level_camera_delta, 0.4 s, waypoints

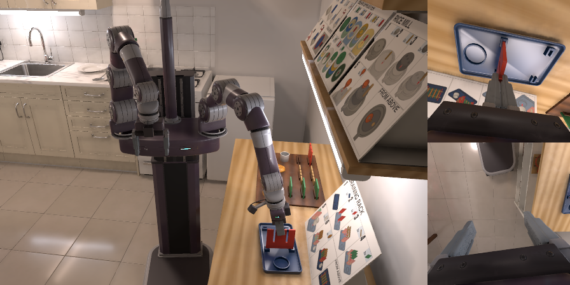R -221 609 1103, 0 100 0, 100 0 4, 94. L 248 892 1005, 22 98 -1, 4 0 100, 5. Base. Camera 998, 0 46 89, 100 0 0

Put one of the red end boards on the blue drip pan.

R500500500500500500500 L500509500500500500495 B500500500
